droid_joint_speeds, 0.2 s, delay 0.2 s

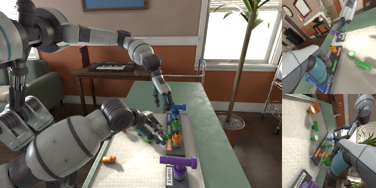R joints 40 42 -23 116 59 -55 -71, 701 -178 146, 70 0 -71, 0 100 0, 11, tips 23 36 153, 23 79 154, 9 55 79. L joints 97 49 -92 109 64 -44 18, 691 85 137, 2 0 -100, -66 75 -2, 42, tips 21 -27 154, 30 -89 155, 6 -89 154. Torso joints 484. Base. Camera 702 -713 592, -14 89 -43, 99 14 -3

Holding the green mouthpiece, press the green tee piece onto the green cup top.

[0.00, 0.00, 0.00, 0.00, 0.00, 0.00, 0.00, 1.00, 0.000, 0.000, 0.000, 0.000, 0.000, 0.000, 0.000, 0.000, 0.000, -0.06, -0.17, 0.02, -0.12, 0.83, -0.15, -1.44, 0.65, 0.000, 0.000, 0.000, 0.000, 0.000, 0.000, 0.000, 0.000, 0.000, 0.000, 0.000, 0.000, 0.00]
